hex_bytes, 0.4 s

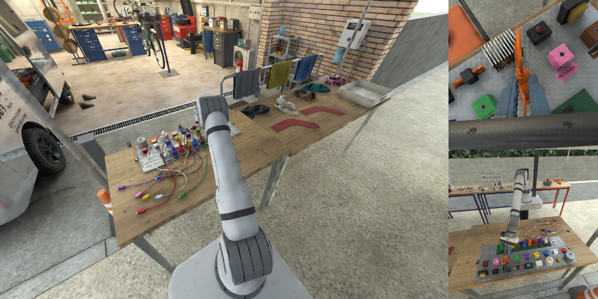R -124 634 908, -2 79 62, 100 -1 5, 13. Base. Camera 708, 0 70 72, 100 0 0

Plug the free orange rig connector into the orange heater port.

7DB7777FE800800800FEF800800800
